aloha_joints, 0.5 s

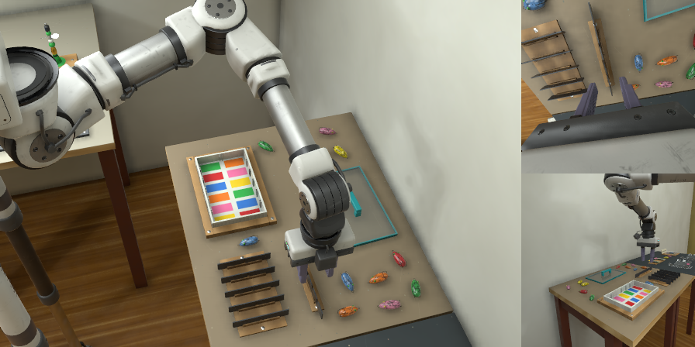R joints -20 99 106 110 87 72 9, 634 -255 76, 1 0 -100, 99 -12 1, 40. Torso joints 642. Base. Camera 303 -786 1071, 25 60 -76, 93 -38 0
[-0.341, 1.723, 1.848, 1.915, 1.525, 1.257, 0.149, 0.37, 0.642, 0.000, 0.000, 0.000]

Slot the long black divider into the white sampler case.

[-0.350, 1.714, 1.862, 1.920, 1.539, 1.247, 0.150, 0.18, 0.642, 0.000, 0.000, 0.000]
